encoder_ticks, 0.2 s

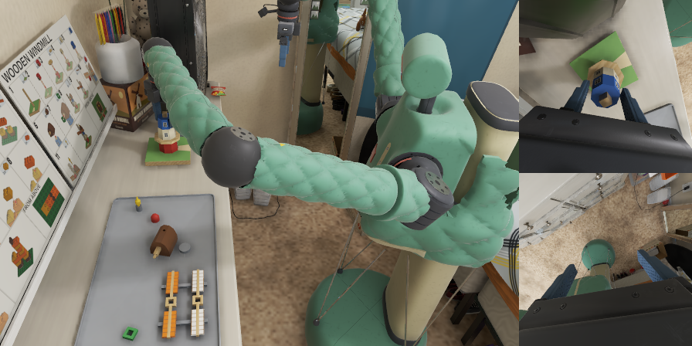R joints -12 133 47 124 -41 87 -125, 493 -228 1238, 0 0 -100, 0 -100 0, 110. L joints 117 27 -102 87 113 -92 -61, 824 56 1107, 0 1 -100, -88 48 0, 56. Torso joints 525. Base. Camera 404 1045 1714, 9 -79 -61, -99 -15 5
1909,3556,2582,3455,1586,3039,627,110,3376,2360,884,3041,3333,1003,1355,56,525,0,0,2048

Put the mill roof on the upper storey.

1910,3556,2582,3455,1586,3039,627,110,3378,2358,887,3036,3335,998,1354,56,525,0,0,2048
